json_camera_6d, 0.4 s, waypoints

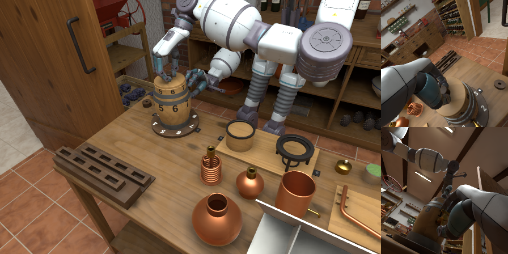R -5 -167 1077, -50 65 -57, -11 -70 -70, 49, tips 21 23 153, 34 93 155, 9 92 155. L -83 -198 905, 5 77 64, 74 -46 49, 15, tips 22 -36 153, 30 -74 154, 6 -69 154. Base. Camera 654, -6 -77 -64
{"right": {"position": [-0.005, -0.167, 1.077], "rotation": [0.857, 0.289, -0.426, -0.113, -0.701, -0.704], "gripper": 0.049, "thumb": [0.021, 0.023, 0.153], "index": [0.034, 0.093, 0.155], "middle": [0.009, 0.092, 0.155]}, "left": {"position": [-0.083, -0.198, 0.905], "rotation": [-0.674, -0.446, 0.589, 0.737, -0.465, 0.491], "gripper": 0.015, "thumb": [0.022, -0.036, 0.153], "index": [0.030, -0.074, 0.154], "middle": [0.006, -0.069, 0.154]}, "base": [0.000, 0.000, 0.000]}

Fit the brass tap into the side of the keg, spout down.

{"right": {"position": [-0.008, -0.162, 1.071], "rotation": [0.857, 0.289, -0.426, -0.113, -0.701, -0.704], "gripper": 0.035, "thumb": [0.022, 0.037, 0.151], "index": [0.033, 0.085, 0.154], "middle": [0.008, 0.086, 0.153]}, "left": {"position": [-0.083, -0.198, 0.905], "rotation": [-0.673, -0.447, 0.589, 0.737, -0.465, 0.491], "gripper": 0.001, "thumb": [0.024, -0.050, 0.149], "index": [0.030, -0.064, 0.151], "middle": [0.006, -0.066, 0.153]}, "base": [0.000, 0.000, 0.000]}
